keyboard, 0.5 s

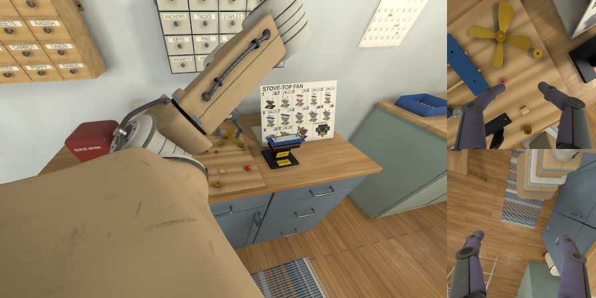R 328 266 -132, 0 100 0, -42 0 91, 126, tips 0 -74 146, 0 74 147. L 22 400 536, 8 99 14, 95 -3 -32, 57, tips 0 37 146, 0 -36 146. Base. Head 65 42. Camera 521, 0 67 74, 100 0 0

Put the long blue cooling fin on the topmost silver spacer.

L> a117 f28 w54 i5 q23 j1
